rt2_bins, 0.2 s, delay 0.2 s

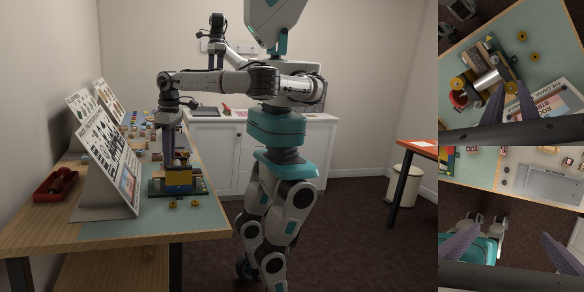R 262 -216 1196, 0 0 -100, 0 -100 0, 128. L 530 198 972, 0 0 -100, 46 89 0, 25. Base. Camera 654 1122 1327, -29 -91 -31, -96 29 5

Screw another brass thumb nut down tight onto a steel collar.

0 128 128 128 128 128 128 0 128 127 128 128 128 135 175 128 128 128
